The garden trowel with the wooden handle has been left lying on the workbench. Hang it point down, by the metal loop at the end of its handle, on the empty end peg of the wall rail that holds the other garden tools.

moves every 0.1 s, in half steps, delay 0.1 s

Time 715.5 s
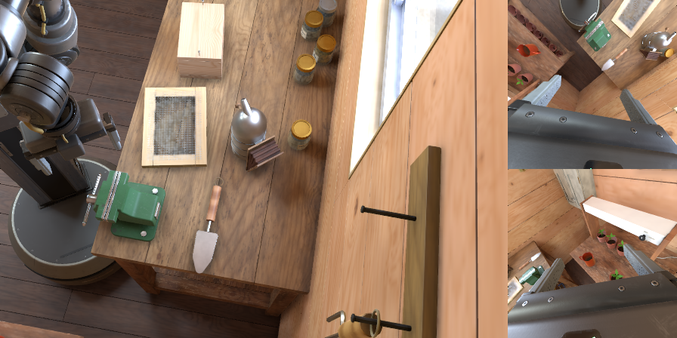C567 R269719294562550439429503430110e187712379 L436696338500600500591500541110e424641401

hold
L504508502498502498500
L509522505497502496494e535506529
L519544510493506493500e563512546
L528560516489508491494e580522553
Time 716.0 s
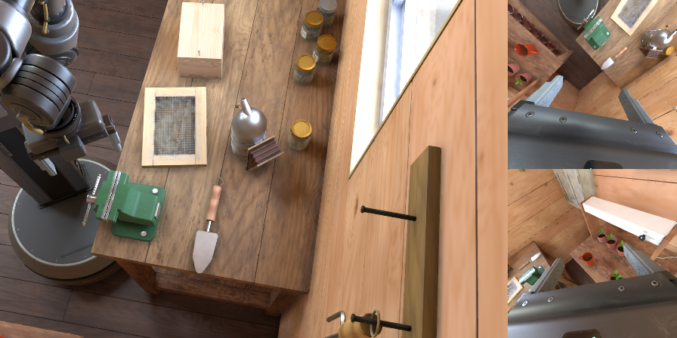C567 R269719294562550439429503430110e187712379 L437699339502600498592499540104e427641403

L534578520486510486500e600536553
L539592523484512484495e611552546
L541602525484514484500
L541604525486514484494e597564531
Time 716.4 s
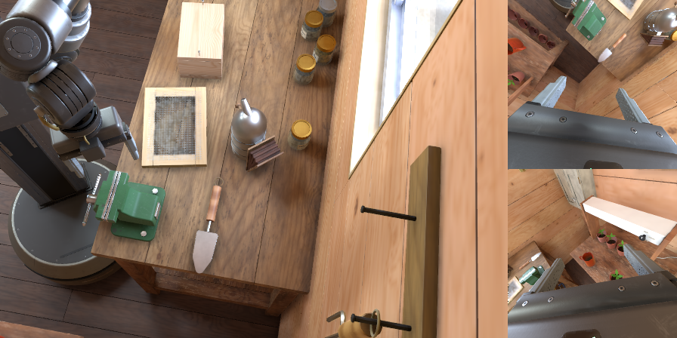C567 R269719294562550439429503430110e187712379 L444716343511599488594493533093e446648413

L539602525488514484500e586566521
L539602525488512484495
L539602525490512487500
L539602527494512487494
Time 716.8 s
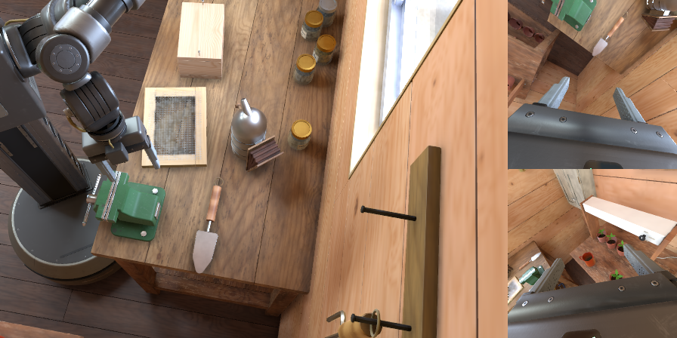C567 R269719294562550439429503430110e187712379 L452737348521595478596485526082e464661417

L539604529496512487500e550556504
L539606529497512490494e548558500
L537600527499512492500e546562500
L535592525499510492500e529542498
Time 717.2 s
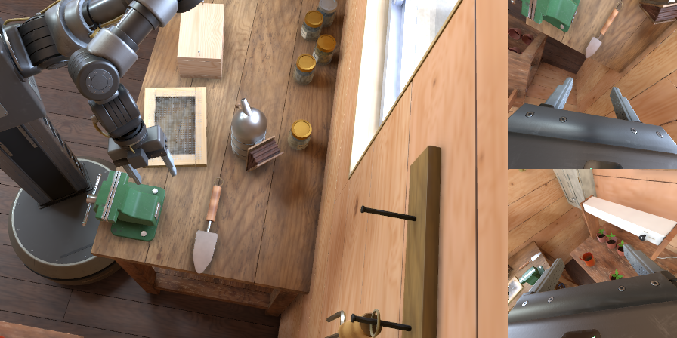C567 R269719294562550439429503430110e187712379 L460758353526593473596478518070e474672418

L535590523501510492494e516524498
L537592525503510494500e526542499
L535600529503512494495e544580502
L535604529505512495500e555610509
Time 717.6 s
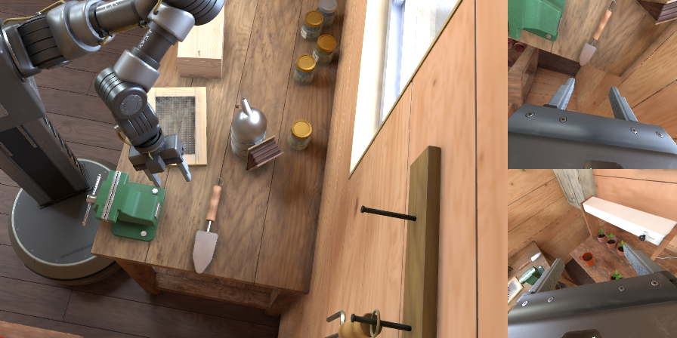C567 R269719294562550439429503430110e187712379 L467777358528592472596474511059e480681418

L537608527506512497494e552628519
L537608523508510497500e545632524
L534610520508510499496e533626528
L530608516510512499500e520608521
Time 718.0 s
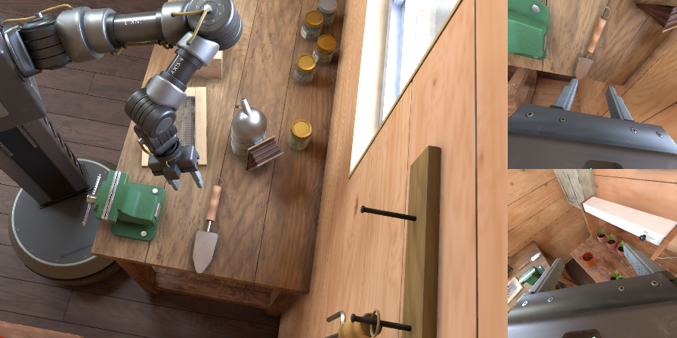C567 R269719294562550439429503430110e187712379 L474799363528593475596471501049e490705421

L529610510512512502496e512594516
Re500500498 L526610505512512504500e507586507
L526608501513510506500e502574498
L522598499513510506500
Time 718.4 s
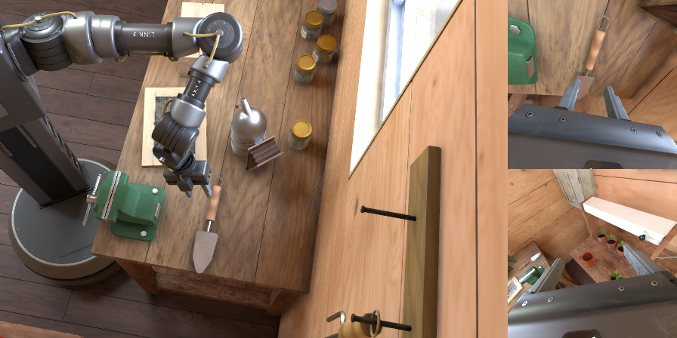C567 R269719294562550439429503430110e187712379 L480821366525595481596473491045e493725424

L517580494511510505497
L509560493508508503500
L505542495506504503500
L502520496
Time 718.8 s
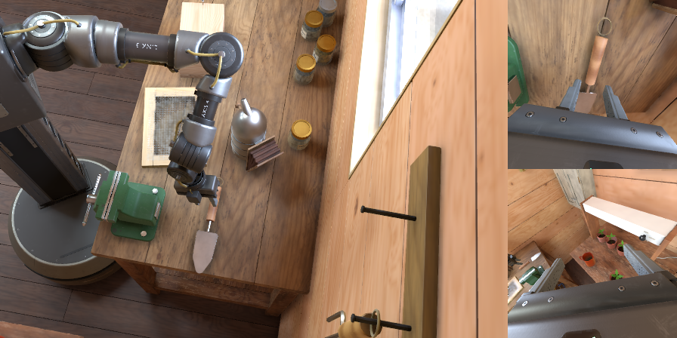C567 R269719294562550439429503430110e187712378 L483836365521597487596477484042e493734420

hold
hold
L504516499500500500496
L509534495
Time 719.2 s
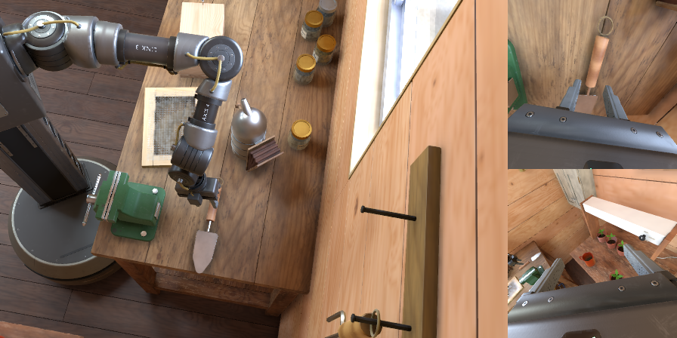C567 R269719294562550439429503430110e187712378 L484838365521597488596477484042e493735418

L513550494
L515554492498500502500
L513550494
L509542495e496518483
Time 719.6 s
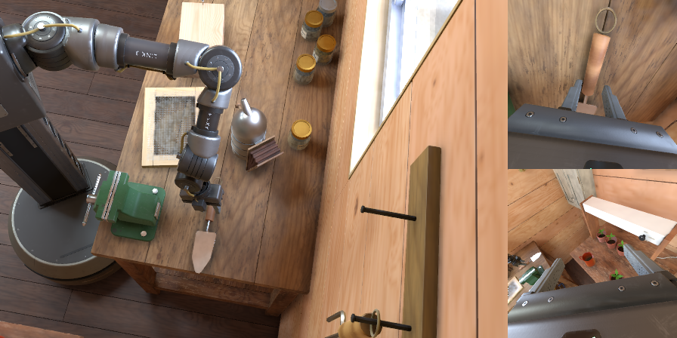C567 R269719294562550439429503430110e187712378 L487848364520597488596478484038e493739415

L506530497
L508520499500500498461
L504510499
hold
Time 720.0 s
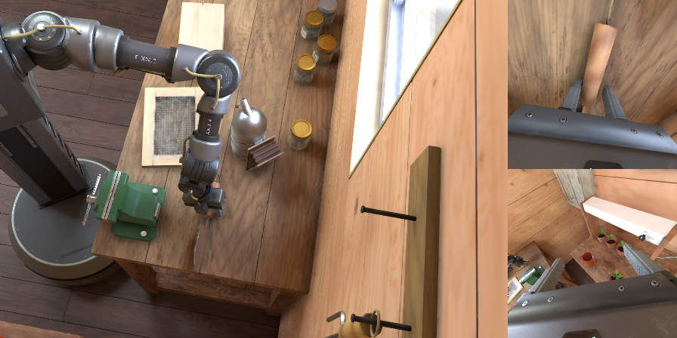C567 R269719294562550439429503430110e187712378 L487853363520597487596478483038e492742413

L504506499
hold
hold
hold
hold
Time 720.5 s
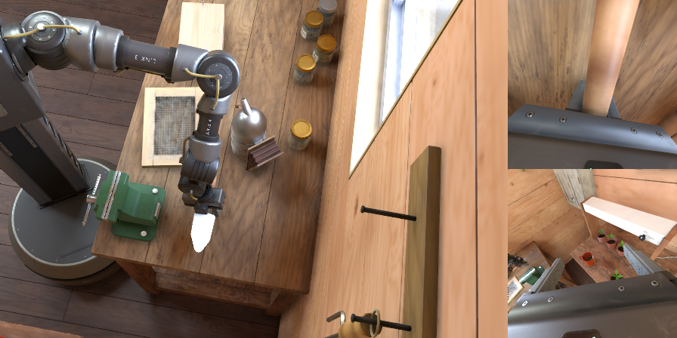C567 R269719294562550439429503430110e187712378 L487853363520597487596478484025e492742413

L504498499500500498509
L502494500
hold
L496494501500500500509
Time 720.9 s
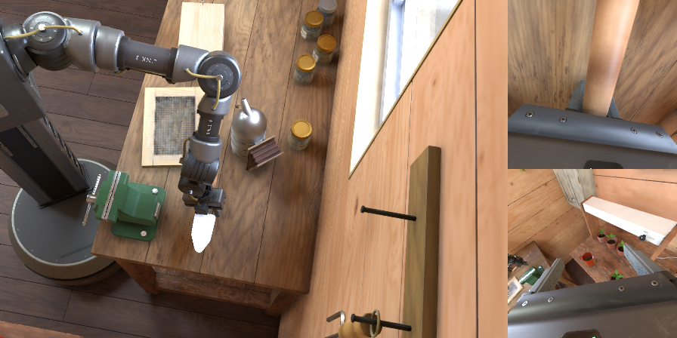C567 R269719294562550439429503430110e187712378 L488853363521597487596477484026e492742413

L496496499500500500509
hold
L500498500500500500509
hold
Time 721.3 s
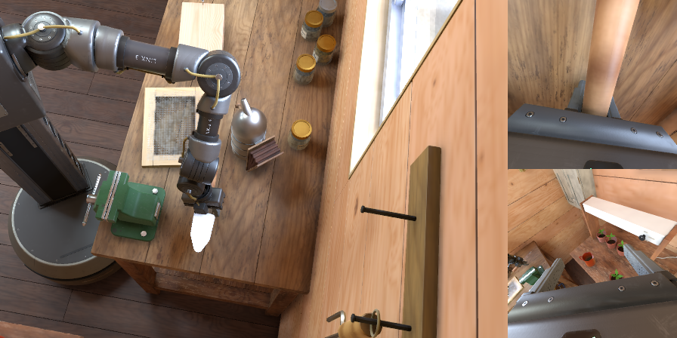C567 R269719294562550439429503430110e187712378 L487853363521597487596477484026e492742413

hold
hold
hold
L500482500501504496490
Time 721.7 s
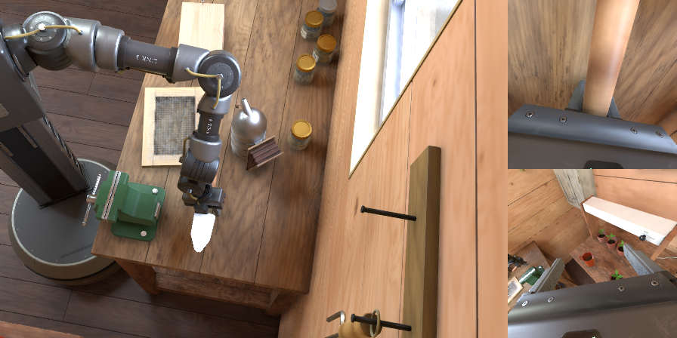C567 R269719294562550439429503430110e187712378 L487853363521597487596477484026e492742413

L502464500503508492500
L504440497504512486500
L505420495505516480500
L507400489505520476500e500450488
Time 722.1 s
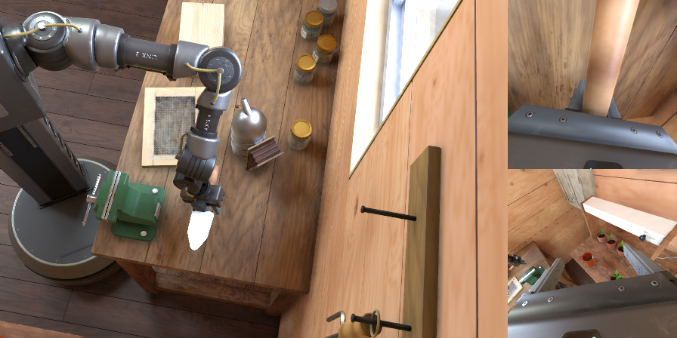C567 R269719294562550439429503430110e187712378 L488844363526596487593471477025e492739414

L510388483508522473500
L515382476508524469500
L516382470508526469500
L519384462506524469500e490438452
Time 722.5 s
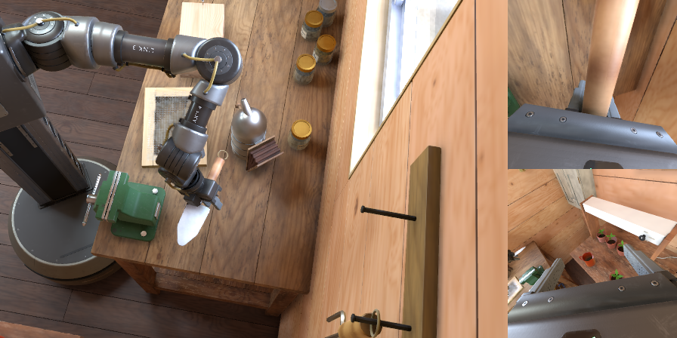C567 R269719294562550439429503430110e187712378 L490822359542590485581456462025e493729412

L522384456506524469500e483418443
L522386452508524469500e477404443
L521386448508524471500e469398446
L521388448508524471500e465404455
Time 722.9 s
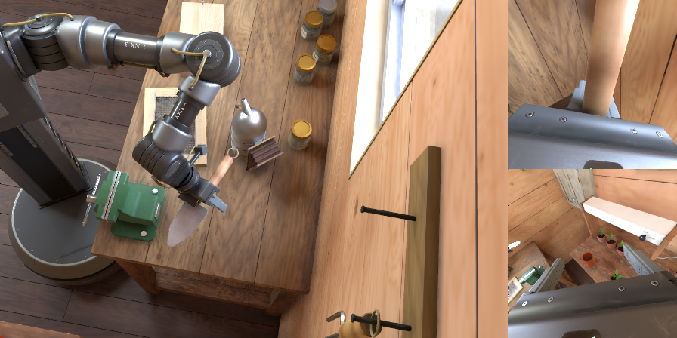C567 R269719294562550439429503430110e187712378 L494799350556580480563443447025e490714402

L521386448506524469500e460402463
L523386448506524469500e463414477
L521386448506524470500e467426490
L521388448508524471500e464428495
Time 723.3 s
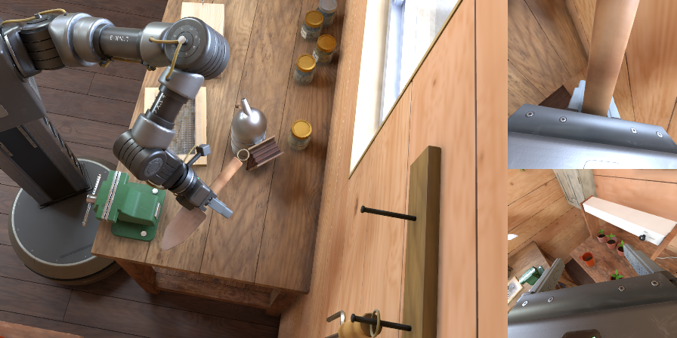C567 R269719294562550439429503430110e187712378 L499777340568568473540435435025e483695395

L519388448506526470500e466432502
L519388448506524470500e473446509
L517386448506524470500e482458518
L519388448506524470500e487468523
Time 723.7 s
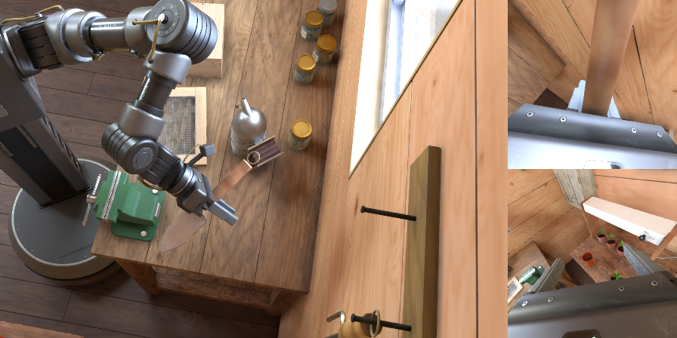C567 R269719294562550439429503430110e187712378 L502755329575555463514433427025e477682396

L519388448506526470500
L519388448506526470500
L517388448506524472500
L515386447506524470500
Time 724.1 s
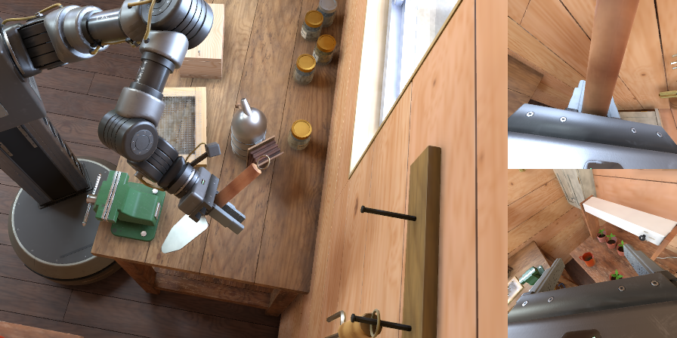C567 R269719294562550439429503430110e187712378 L506732319577542452488436424025e475677401

L513388447506526470500e513508528
L513386447504526470500e523524527
L517388448504526470500e521524523
L516390450504524470500
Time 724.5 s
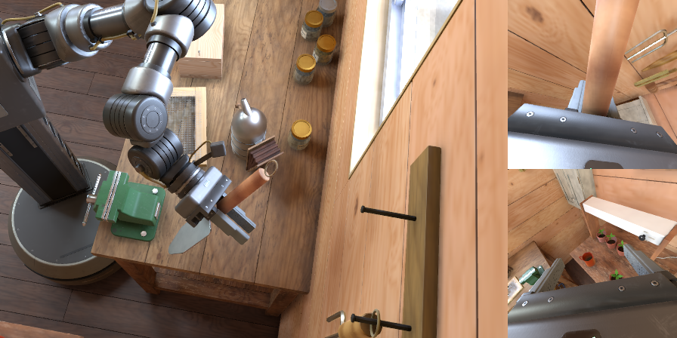C567 R269719294562550439429503430110e187712378 L509709308575529441463444426025e476678406

L515388447506526470500
L511386447506526470500
L511386447506526470500
L513390447504526470500e499502494
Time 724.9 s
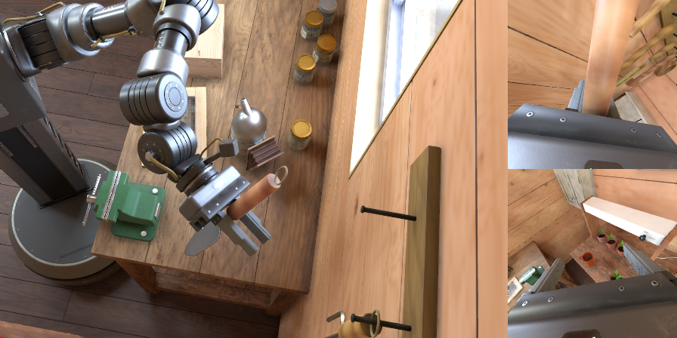C567 R269719294562550439429503430110e187712378 L513687297569517429440457432025e477678408

L521396448504528470500
L534412452506528470500
L548426456506526469500
L563448462506526470500
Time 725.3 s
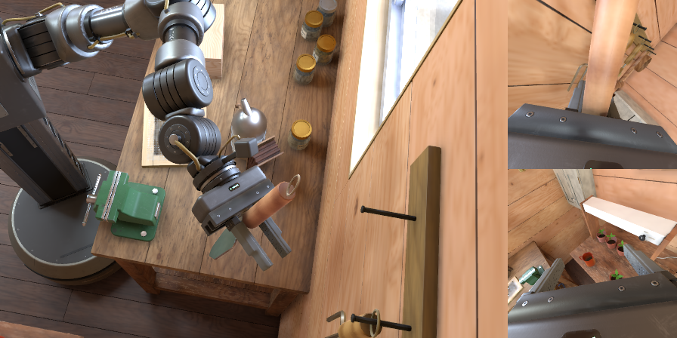C567 R269719294562550439429503430110e187712378 L518667287557507418422474443025e476677406

L569466468505524474500
L557482479503518480500
L538494489502510488500
L519500496501504494500
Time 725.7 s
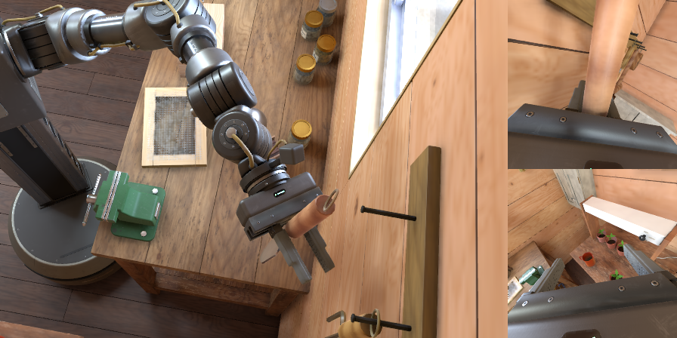C567 R269719294562550439429503430110e187712378 L531661281546501411412490454025e476680399

L504500501500502498500
hold
hold
hold
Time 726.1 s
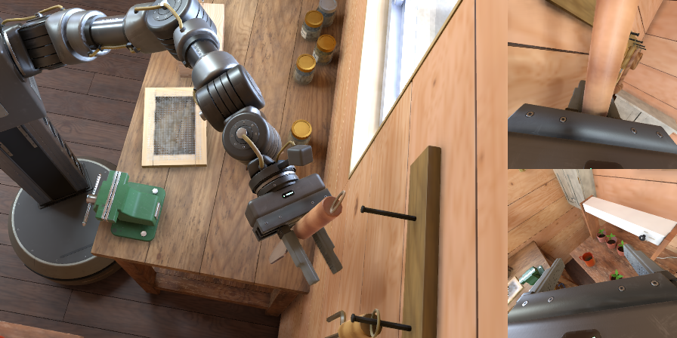C567 R269719294562550439429503430110e187712378 L532661281545501411411491455025e476681398

L506500497
L515502494
L525502491
L531502492
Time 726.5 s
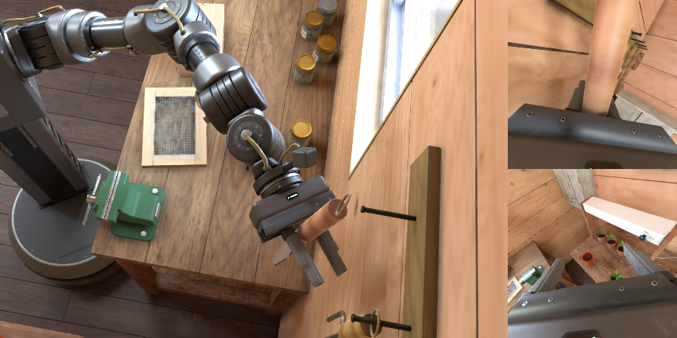C567 R269719294562550439429503430110e187712378 L534662281545501411411491455025e476681397

L533502492
L533502494
L527504495
L520506499
